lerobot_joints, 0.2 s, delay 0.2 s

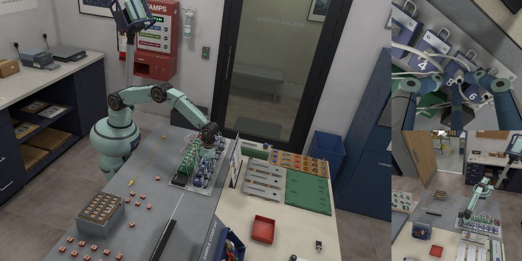R joints 17 54 56 1 65 65, 630 -197 960, 0 0 -100, 12 -99 0, 27, tips 0 -22 147, 19 11 147, -18 11 147. Torso joints 315. Base. Camera 877 -1496 2023, -21 82 -53, 95 29 8
{"j1.pos": 17.2, "j2.pos": 54.4, "j3.pos": 56.3, "j4.pos": 1.3, "j5.pos": 64.8, "j6.pos": 65.3, "grip.pos": 19, "thumb_x.pos": 0.0, "thumb_y.pos": -21.6, "thumb_z.pos": 146.5, "index_x.pos": 18.8, "index_y.pos": 11.0, "index_z.pos": 146.7, "middle_x.pos": -18.4, "middle_y.pos": 10.9, "middle_z.pos": 146.7, "t1.pos": 314.8, "forward.pos": 0.0, "left.pos": 0.0, "turn_left.pos": 0.0}

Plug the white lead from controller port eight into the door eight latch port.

{"j1.pos": 17.2, "j2.pos": 54.6, "j3.pos": 55.7, "j4.pos": 1.3, "j5.pos": 65.2, "j6.pos": 65.3, "grip.pos": 14, "thumb_x.pos": 0.0, "thumb_y.pos": -17.1, "thumb_z.pos": 146.4, "index_x.pos": 14.8, "index_y.pos": 8.5, "index_z.pos": 145.7, "middle_x.pos": -14.4, "middle_y.pos": 8.4, "middle_z.pos": 145.7, "t1.pos": 314.8, "forward.pos": 0.0, "left.pos": 0.0, "turn_left.pos": 0.0}
